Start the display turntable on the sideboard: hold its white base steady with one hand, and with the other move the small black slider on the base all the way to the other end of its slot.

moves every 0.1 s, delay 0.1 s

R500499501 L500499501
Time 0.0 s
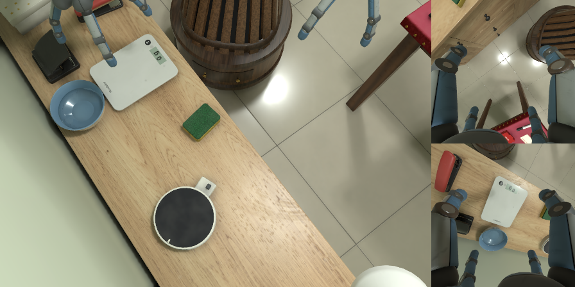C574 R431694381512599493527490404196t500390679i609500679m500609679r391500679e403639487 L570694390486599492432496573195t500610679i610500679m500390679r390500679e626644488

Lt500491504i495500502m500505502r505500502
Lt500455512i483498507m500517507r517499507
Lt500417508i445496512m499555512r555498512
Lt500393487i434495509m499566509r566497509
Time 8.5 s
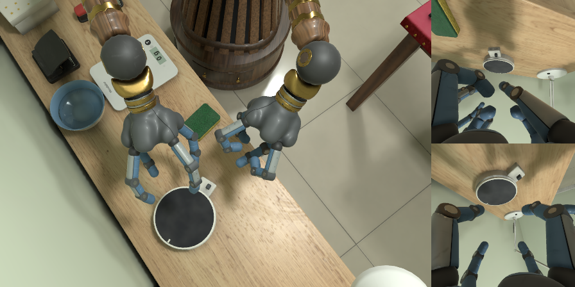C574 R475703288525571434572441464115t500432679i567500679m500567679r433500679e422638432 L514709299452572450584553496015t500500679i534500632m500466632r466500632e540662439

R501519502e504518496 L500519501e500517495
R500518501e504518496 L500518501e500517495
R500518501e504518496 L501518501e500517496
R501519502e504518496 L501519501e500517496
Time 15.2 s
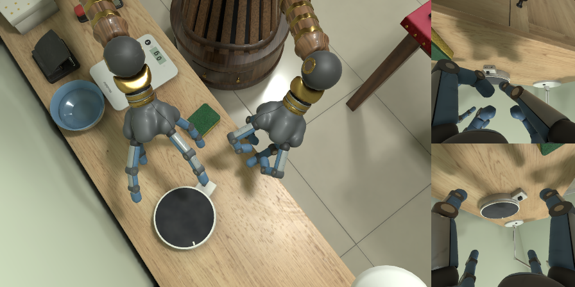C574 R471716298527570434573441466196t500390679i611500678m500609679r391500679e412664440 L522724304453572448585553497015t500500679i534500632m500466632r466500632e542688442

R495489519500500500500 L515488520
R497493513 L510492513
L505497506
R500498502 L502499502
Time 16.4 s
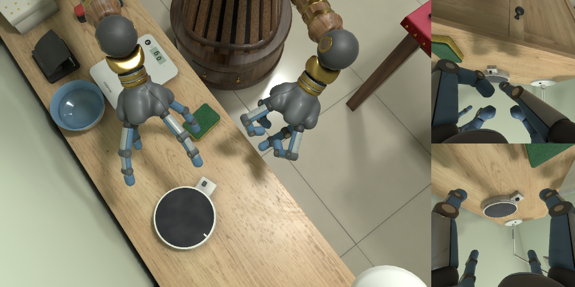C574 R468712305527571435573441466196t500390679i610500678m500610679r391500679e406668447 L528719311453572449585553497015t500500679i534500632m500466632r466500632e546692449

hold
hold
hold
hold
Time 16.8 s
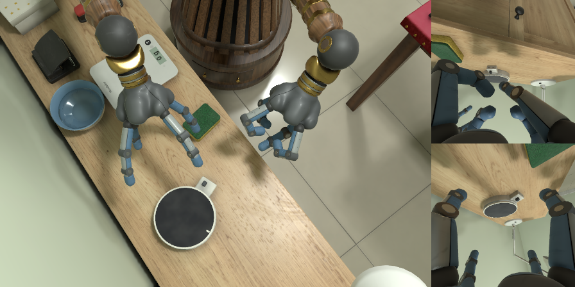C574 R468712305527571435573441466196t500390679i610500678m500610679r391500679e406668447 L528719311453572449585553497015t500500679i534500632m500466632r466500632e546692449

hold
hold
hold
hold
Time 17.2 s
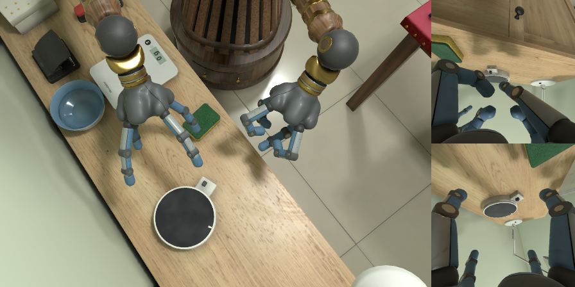C574 R468712305527571435573441466196t500390679i610500678m500610679r391500679e406668447 L528719311453572449585553497015t500500679i534500632m500466632r466500632e546692449

hold
hold
hold
hold
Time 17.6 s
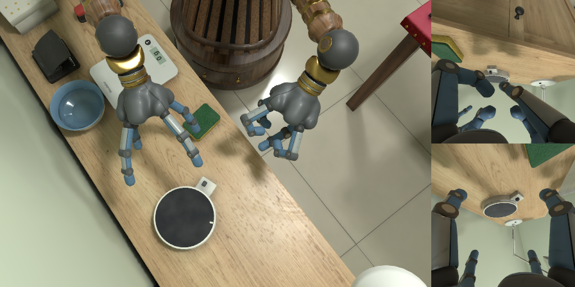C574 R468712305527571435573441466196t500390679i610500678m500610679r391500679e406668447 L528719311453572449585553497015t500500679i534500632m500466632r466500632e546692449

hold
hold
hold
hold
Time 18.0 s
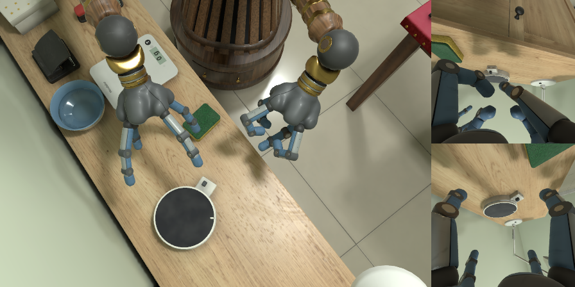C574 R468712305527571435573441466196t500390679i610500678m500610679r391500679e406668447 L528719311453572449585553497015t500500679i534500632m500466632r466500632e546692449

hold
hold
hold
hold
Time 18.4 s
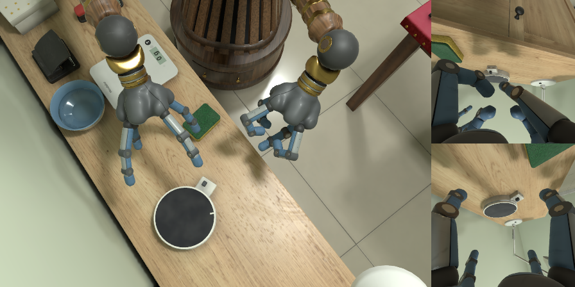C574 R468712305527571435573441466196t500390679i610500678m500610679r391500679e406668447 L528719311453572449585553497015t500500679i534500632m500466632r466500632e546692449

hold
hold
hold
hold
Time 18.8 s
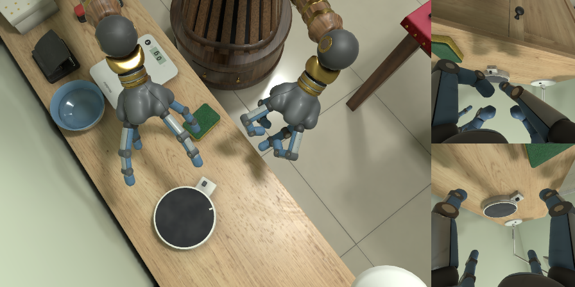C574 R468712305527571435573441466196t500390679i610500678m500610679r391500679e406668447 L528719311453572449585553497015t500500679i534500632m500466632r466500632e546692449

hold
hold
hold
hold
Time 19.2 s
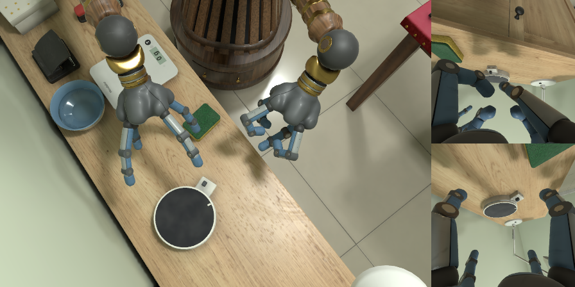C574 R468712305527571435573441466196t500390679i610500678m500610679r391500679e406668447 L528719311453572449585553497015t500500679i534500632m500466632r466500632e546692449

hold
hold
hold
hold
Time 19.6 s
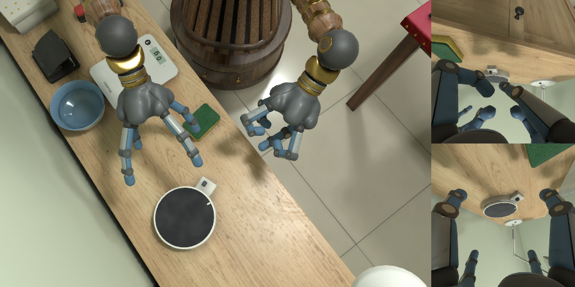C574 R468712305527571435573441466196t500390679i610500678m500610679r391500679e406668447 L528719311453572449585553497015t500500679i534500632m500466632r466500632e546692449

done
